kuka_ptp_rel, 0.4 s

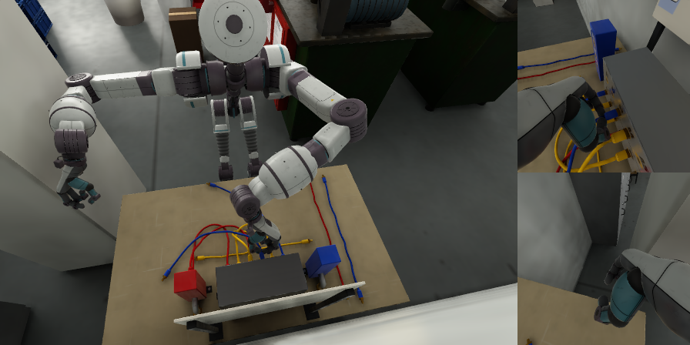R joints 147 106 -104 122 -112 85 -59, 546 -625 207, 50 35 -79, -1 -91 -41, 16, tips 24 33 133, 25 84 135, 9 54 93. L joints 135 19 -111 93 -100 85 -5, 815 -17 134, 39 -33 -86, -2 -94 35, 0, tips 24 -46 132, 28 -66 135, 9 -56 78. Torso joints 389. Base. Camera 1073 -98 1069, -54 13 -83, 19 98 3

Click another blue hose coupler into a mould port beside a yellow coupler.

R: PTP_REL {A1 0.10, A2 0.37, A3 0.24, A4 0.33, A5 0.03, A6 0.18, A7 -0.10}
R: GRIP(16.2)
L: PTP_REL {A1 0.50, A2 0.86, A3 0.16, A4 3.05, A5 -0.17, A6 0.61, A7 2.07}
L: GRIP(0.2)
